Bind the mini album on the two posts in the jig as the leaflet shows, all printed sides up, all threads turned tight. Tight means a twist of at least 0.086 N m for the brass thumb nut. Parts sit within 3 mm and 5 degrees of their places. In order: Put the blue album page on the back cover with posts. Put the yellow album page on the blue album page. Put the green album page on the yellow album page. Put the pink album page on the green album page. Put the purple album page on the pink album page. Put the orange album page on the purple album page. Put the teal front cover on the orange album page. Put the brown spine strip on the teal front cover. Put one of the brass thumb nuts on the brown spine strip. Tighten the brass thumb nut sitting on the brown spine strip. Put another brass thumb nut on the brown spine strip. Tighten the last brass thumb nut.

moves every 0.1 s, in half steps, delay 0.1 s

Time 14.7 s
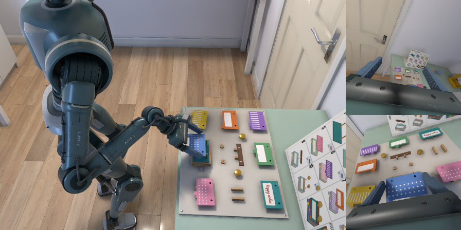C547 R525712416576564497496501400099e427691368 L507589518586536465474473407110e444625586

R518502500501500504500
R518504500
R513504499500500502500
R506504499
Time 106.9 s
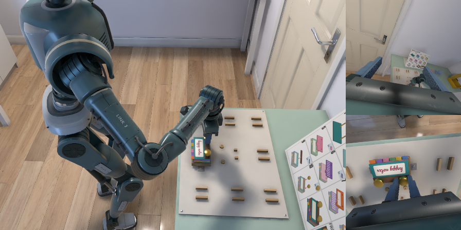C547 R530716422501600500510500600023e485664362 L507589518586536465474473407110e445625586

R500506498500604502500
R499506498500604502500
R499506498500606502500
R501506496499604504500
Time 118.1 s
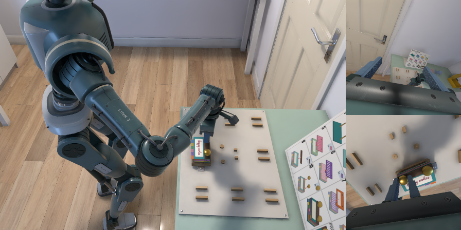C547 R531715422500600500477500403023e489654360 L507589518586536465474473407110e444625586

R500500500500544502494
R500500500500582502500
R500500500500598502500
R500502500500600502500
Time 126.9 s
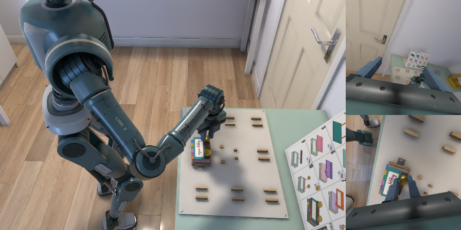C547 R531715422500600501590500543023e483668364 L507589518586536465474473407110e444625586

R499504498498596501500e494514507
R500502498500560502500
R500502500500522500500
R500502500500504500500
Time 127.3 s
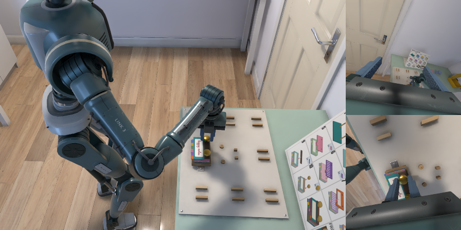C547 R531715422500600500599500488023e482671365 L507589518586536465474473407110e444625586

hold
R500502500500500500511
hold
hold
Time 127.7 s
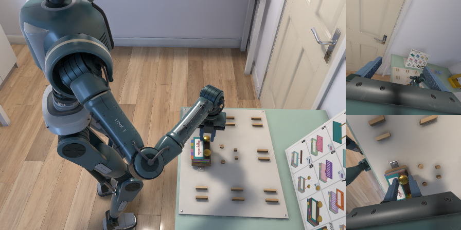C547 R530716421500600500599500488034e482671365 L507589518586536465474473407110e444625586

hold
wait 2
R500476500
R501452496500500500536
R500438482
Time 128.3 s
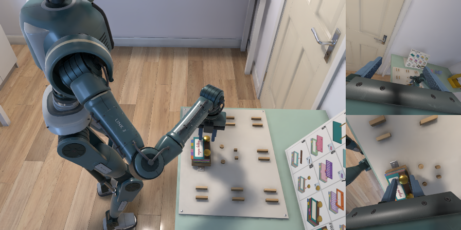C547 R531712421500600500599500488034e483670365 L507589518586536465474473407110e444625586

R499434463
R497440444
R497454435500498500500
R498466442e480450454
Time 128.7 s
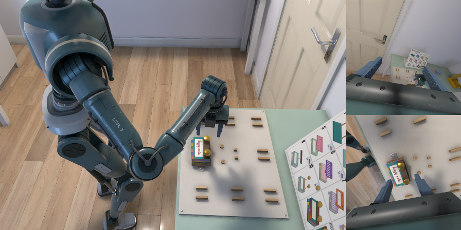C547 R530698412500600500599500488068e480662357 L507589518586536465474473407110e444625586

R498476458e487448462
R499488477
hold
R500500500
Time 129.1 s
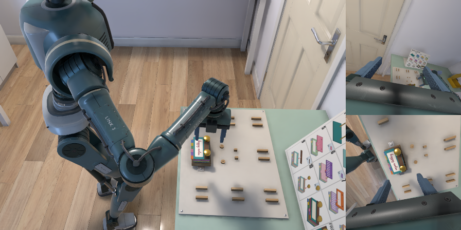C547 R530694404500600500599500489070e478655351 L507589518586536465474473407110e444625586

hold
hold
hold
hold
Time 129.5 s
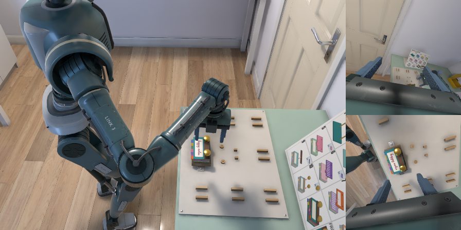C547 R530694404500600500599500489070e478655351 L507589518586536465474473407110e444625586

hold
hold
hold
hold
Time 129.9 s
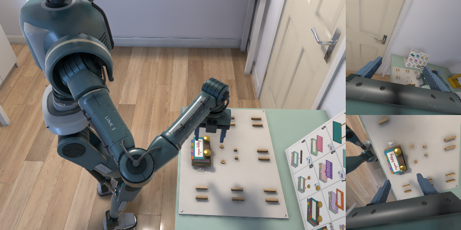C547 R530694404500600500599500489070e478655351 L507589518586536465474473407110e444625586

done
